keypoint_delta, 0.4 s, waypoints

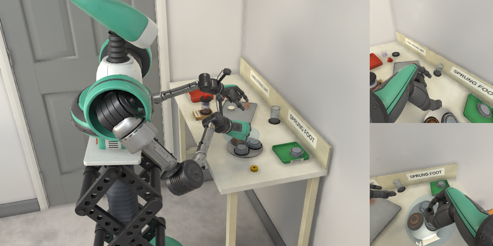R 206 907 1442, 11 72 69, 99 0 -16, 8, tips 14 30 124, 16 62 125, 6 44 66, -10 40 59, -21 40 53. L 235 858 1595, 66 71 -25, -34 -2 -94, 45, tips 15 -6 125, 15 -88 125, 6 -43 74, -10 -40 66, -21 -39 60. Base. Camera 1020, -2 51 86, 100 3 0

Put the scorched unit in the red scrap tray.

R436505410517501498501501498t502516495i502484494m500501497r499502498l500501499 L473562450478512491492511495t500501500i500500500m500500501r500500501l501500500 B500500500
